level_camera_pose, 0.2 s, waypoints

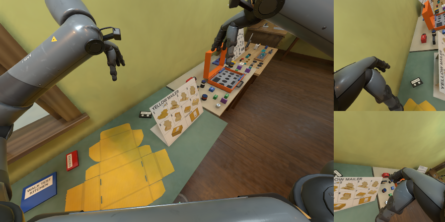R 206 174 435, 0 100 0, -7 0 100, 96, tips 17 -13 122, 29 106 123, 6 107 125, -18 107 121. L -209 241 440, 0 100 0, 7 0 -100, 96, tips 17 13 122, 29 -106 123, 6 -107 125, -18 -107 121. Base. Head -4 49. Camera 709, 0 76 66, 100 0 0
R552543359500600500493500600096t500500500i500500500m500500500r500500500 L448560360500600500507500400096t500500500i500500500m500500500r500500500 B500500500 E500500

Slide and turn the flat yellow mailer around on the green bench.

R551543359500600500493500600096 B500500567
